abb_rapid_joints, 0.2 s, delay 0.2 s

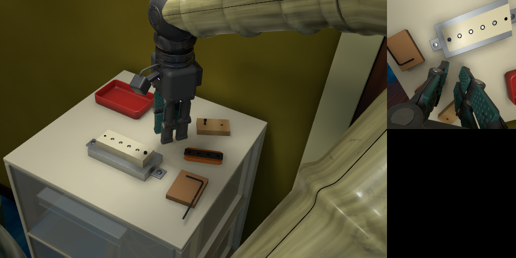R joints 148 25 50 120 -45 -64 101, 558 -23 945, 0 0 -100, 59 81 0, 21. Torso joints 416. Camera 15 -325 1446, 71 33 -63, 47 -88 7
MoveAbsJ [148.0,24.8,50.5,119.6,-45.0,-64.1,101.2], vmax, fine, tool0;
g_MoveTo 21.0;
Set_torso [416.4];

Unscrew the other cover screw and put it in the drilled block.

MoveAbsJ [157.9,19.6,43.7,125.0,-35.3,-56.8,135.6], vmax, fine, tool0;
Set_torso [414.9];
